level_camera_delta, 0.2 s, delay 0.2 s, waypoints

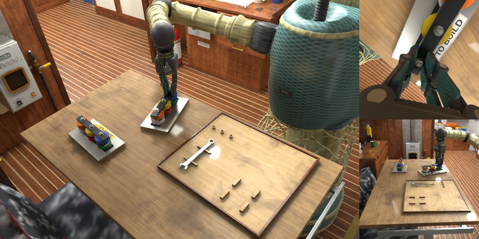R -103 711 1044, 0 100 0, -98 0 20, 18. Camera 1653, -6 64 76, 100 9 0

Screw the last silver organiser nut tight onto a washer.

R500500500500559500482
